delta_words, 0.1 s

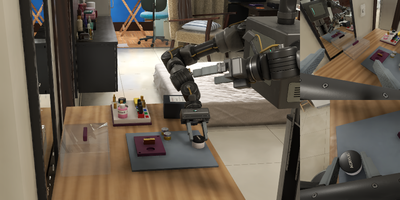R 194 692 1480, 10 62 -78, -99 0 -13, 47. L 163 333 1102, -80 32 50, 59 38 71, 110. Base. Camera 1577, 0 34 94, 100 -1 0

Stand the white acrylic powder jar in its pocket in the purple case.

R left 10 up 27 away 12 cw 1 close 6 L right 0 B500500500
